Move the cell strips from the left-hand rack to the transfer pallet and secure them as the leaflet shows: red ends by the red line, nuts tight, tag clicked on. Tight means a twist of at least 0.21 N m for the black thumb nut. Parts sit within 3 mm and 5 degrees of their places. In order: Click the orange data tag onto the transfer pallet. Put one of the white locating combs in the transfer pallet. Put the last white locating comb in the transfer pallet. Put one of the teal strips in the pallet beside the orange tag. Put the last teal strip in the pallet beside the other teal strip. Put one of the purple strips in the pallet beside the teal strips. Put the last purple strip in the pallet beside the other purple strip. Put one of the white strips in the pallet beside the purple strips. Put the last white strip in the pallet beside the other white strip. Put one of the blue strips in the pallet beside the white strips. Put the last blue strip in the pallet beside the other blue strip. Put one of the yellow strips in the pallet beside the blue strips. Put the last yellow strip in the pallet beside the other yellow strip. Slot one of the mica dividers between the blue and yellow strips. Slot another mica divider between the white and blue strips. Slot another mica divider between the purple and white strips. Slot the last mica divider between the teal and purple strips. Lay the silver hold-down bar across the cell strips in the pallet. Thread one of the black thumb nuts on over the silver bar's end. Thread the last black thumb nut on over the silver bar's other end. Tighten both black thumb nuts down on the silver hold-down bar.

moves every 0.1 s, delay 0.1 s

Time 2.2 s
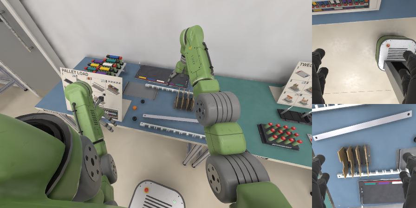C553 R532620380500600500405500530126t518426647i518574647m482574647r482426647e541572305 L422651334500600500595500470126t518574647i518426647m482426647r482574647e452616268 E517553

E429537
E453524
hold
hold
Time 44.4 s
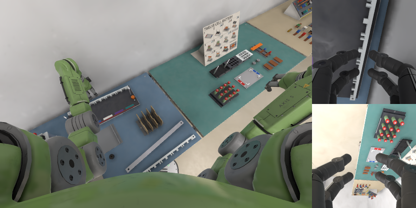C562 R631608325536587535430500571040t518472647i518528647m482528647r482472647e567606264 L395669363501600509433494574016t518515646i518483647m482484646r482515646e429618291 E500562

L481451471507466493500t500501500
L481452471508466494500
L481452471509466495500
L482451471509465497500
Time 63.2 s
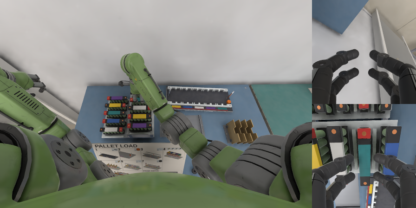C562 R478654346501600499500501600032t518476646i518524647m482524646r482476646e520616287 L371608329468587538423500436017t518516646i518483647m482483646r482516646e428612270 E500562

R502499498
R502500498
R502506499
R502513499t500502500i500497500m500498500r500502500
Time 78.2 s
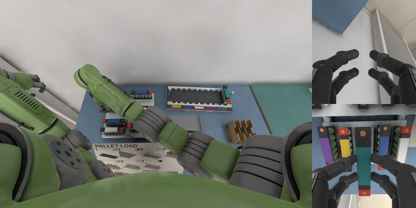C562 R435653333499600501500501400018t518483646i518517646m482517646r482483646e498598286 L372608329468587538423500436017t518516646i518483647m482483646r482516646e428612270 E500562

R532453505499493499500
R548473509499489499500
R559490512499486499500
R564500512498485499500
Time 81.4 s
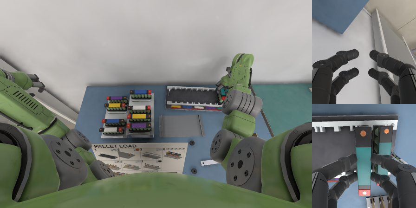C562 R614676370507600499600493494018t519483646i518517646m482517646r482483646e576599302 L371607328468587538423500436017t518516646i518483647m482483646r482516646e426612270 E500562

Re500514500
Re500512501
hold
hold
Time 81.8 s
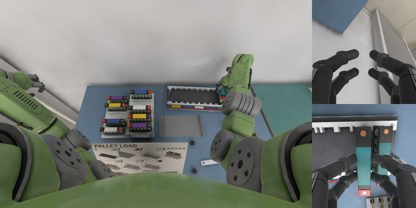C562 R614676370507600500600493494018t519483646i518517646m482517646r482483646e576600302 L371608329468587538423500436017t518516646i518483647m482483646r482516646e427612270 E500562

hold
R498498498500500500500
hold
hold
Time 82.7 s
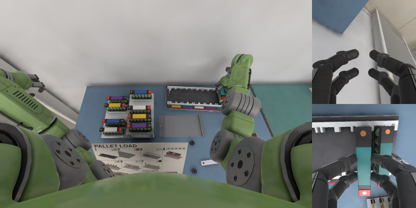C562 R613676370507600499600493494018t519483646i518517646m482517646r482483646e576600302 L371608329468587538423500436017t518516646i518483647m482483646r482516646e427612270 E500562

R500503499
R500504499500499500500
R500503499
R500503499
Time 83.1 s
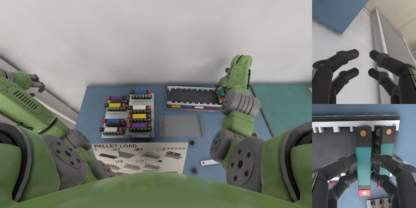C562 R614678370507600499600493495018t519483646i518517646m482517646r482483646e576601302 L371608329468587538423500436017t518516646i518483647m482483646r482516646e427612270 E500562

R500503499
R499504498
R499504498
R499504498
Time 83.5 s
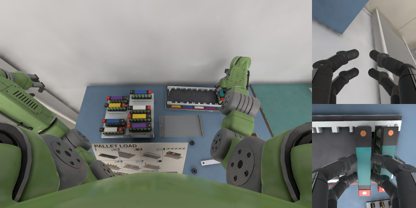C562 R614680370507600499600493495018t519483645i518517646m482517646r482483646e576601302 L371608329468587538423500436017t518516646i518483647m482483646r482516646e427612270 E500562

hold
R499499499
hold
hold
R499500499t500510496i500485494m500485494r500515494
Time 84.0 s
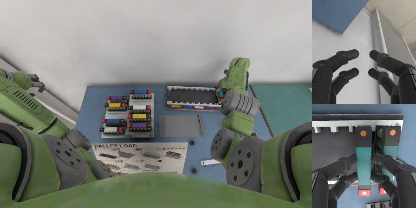C562 R614682370507600499600493495019t519483646i518518646m482517646r482483646e576602303 L371608329468587538423500436017t518516646i518483647m482483646r482516646e427612270 E500562

Rt500501500i500498500m500498500r500502500
Rt500499500i500501500m500501500r500499500
Rt500499500i500501500m500501500r500499500
hold
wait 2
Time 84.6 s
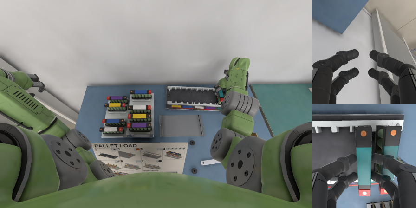C562 R614682370507600499600493495022t519481646i518520646m482519646r482481647e576602303 L371608329468587538423500436017t518516646i518483647m482483646r482516646e427612270 E500562

hold
Rt500500499
hold
R500493499
R500479499i500499499r500500499
R495464499500502500500t500497500i500502499m500503499r500497499
R483455499500507501500t500496501i500504500m500504500r500495500
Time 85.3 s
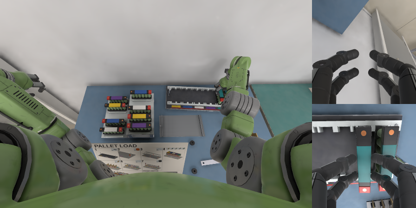C562 R613678370507600500600493495022t519481645i518519646m482519646r482481646e576601302 L371608329468587538423500436017t518516646i518483647m482483646r482516646e427612270 E500562

R467458499500513501500t500496501m500504500
R450473500500520501500i500503501m500503501
R439487500500524501500
R436493501500525501500
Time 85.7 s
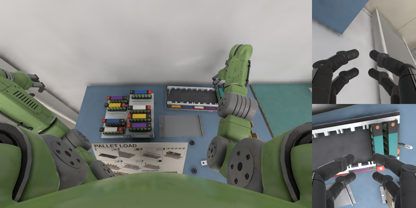C562 R600662371506600500597494476030t519477646i518523646m482523646r482477646e569598299 L371608329468587538423500436017t518516646i518483647m482483646r482516646e427612270 E500562

R436494501500525502500t500499500
R436494500500525502500t500499501
R437494500500525501500
R437494500500525502500i500501500r500499500
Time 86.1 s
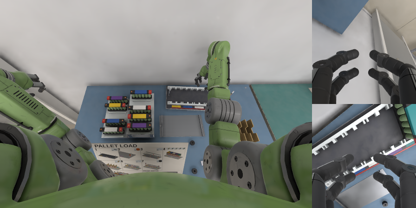C562 R572659371505600498582495442032t519476646i518524646m482524647r482476646e557601296 L371608329468587538423500436017t518516646i518483647m482483646r482516646e427612270 E500562

R437494500500525502500
R437494500501525501500
R437494500501525501500
R437493500501525502500
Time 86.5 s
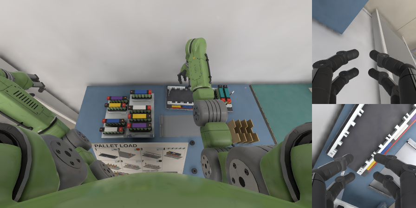C562 R545657372503600498554496416033t519476647i518524646m482524647r482476646e547603297 L371608329468587538423500436017t518516646i518483647m482483646r482516646e427612270 E500562

R438493500501525502500
R438494500501525501500
R438494500501525501500
R438493500501525501500
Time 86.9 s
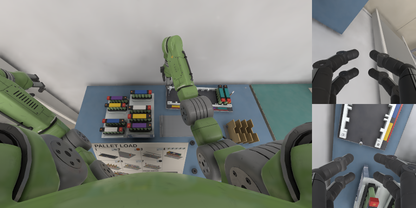C562 R517654373501600498519498402033t519476647i518525646m482524647r482475646e535603300 L371608329468587538423500436017t518516646i518483647m482483646r482516646e427612270 E500562

R440493500502524501500
R444494500502523501500
R452494500501520501500
R465495500501514501500
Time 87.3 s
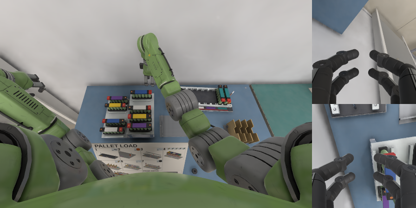C562 R490652374501600499483500401033t519476647i518525646m482524647r482475646e522600305 L371608329468587538423500436017t518516646i518483647m482483646r482516646e428612270 E500562

R479497499501509501500
R492498499
R500499499501501501500
hold
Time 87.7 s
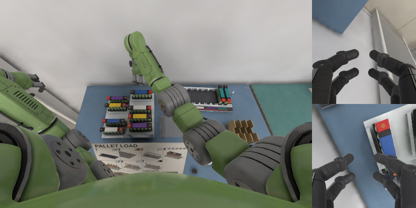C562 R479651374501600500468500405033t519476647i518525646m482524647r482475646e516597307 L371608329468587538423500436017t518516646i518483647m482483646r482516646e428612270 E500562

hold
hold
hold
R502499499
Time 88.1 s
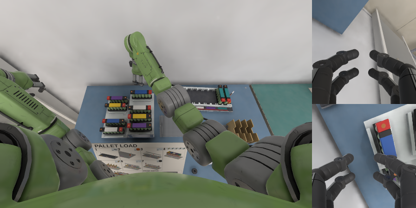C562 R479651374500600500468500405033t519476647i518525646m482524647r482475646e516598307 L371608329468587538423500436017t518516646i518483647m482483646r482516646e427612270 E500562

R503499499
hold
hold
hold
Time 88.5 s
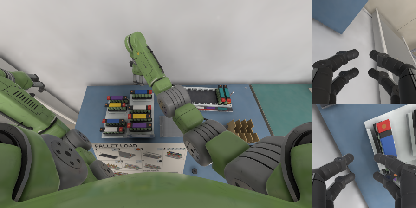C562 R479651374500600500468500405033t519476647i518525646m482524647r482475646e517598307 L371608329468587538423500436017t518516646i518483647m482483646r482516646e428612270 E500562

hold
B500500508
B500499524
B499498541
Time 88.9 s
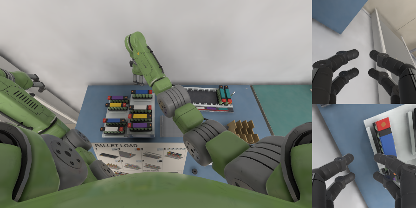C562 R479651374500600500468500405033t519476647i518525646m482524647r482475646e517598306 L371608329468587538423500436017t518516646i518483647m482483646r482516646e428612270 E500562

B499497553
B499497561
R501499498 B499497564
B499497561
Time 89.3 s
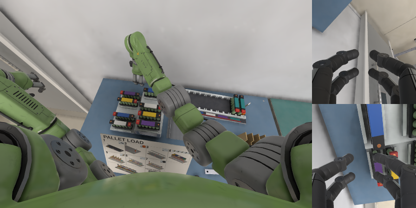C562 R479651374500600500468500405033t519476647i518525646m482524647r482475646e518598306 L371608328468587538423500436017t518516646i518483647m482483646r482516646e429612272 E500562

B499497552
B499498538
B500499521
hold
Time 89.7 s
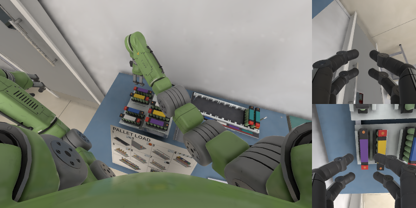C562 R480651374500600500468501405033t519476647i518525646m482524647r482475646e518598307 L372608329468587539423500436017t518516646i518483647m482483646r482516646e428612271 E500562

hold
hold
hold
hold
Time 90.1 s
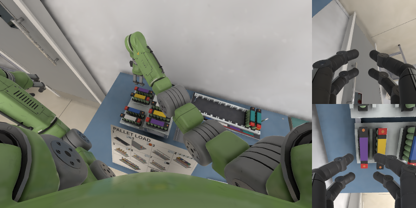C562 R479651374500600500468500405033t519476647i518525646m482524647r482475646e516598307 L371608329468587538423500436017t518516646i518483647m482483646r482516646e427612270 E500562

R501511498
R501525498
R502534499
R502535499
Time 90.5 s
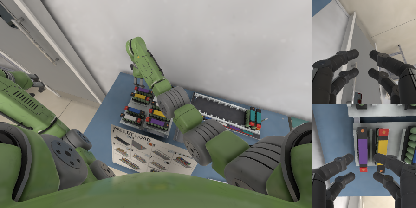C562 R479658374501600500468500405033t519476647i518525646m482524647r482475646e517600307 L371608329468587538423500436017t518516646i518483647m482483646r482516646e428612270 E500562

R502531499
R501522499
R501511498
hold
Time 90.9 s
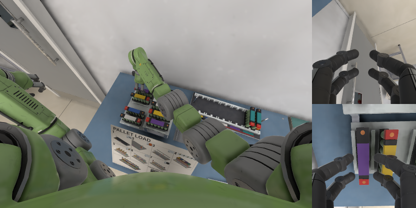C562 R480671374501600500468500405033t519476647i518525646m482524647r482475646e517604306 L371608329468587538423500436017t518516646i518483647m482483646r482516646e428612270 E500562

hold
hold
R502506500
R501514500t500504500i500498500m500497500r500502500
